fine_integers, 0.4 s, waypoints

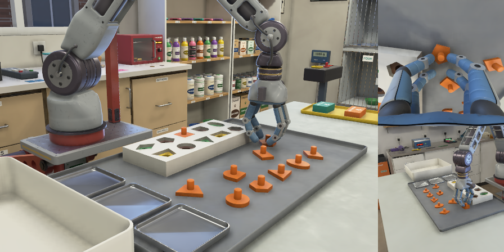R 802 238 33, 0 0 -100, 99 17 0, 23, tips 18 -19 147, 18 19 147, -18 19 147, -18 -19 146. Base. Camera 1270 -583 318, -64 72 -27, 74 67 1
80220,23816,3269,20236,24005,13,2257,1842,-1940,14652,1842,1917,14688,-1842,1888,14651,-1842,-1877,14648,0,0,0

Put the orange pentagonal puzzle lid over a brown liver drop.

80223,23809,3226,20291,24071,36,1395,1842,-1440,14652,1842,1317,14688,-1842,1388,14651,-1842,-1377,14648,4,12,0
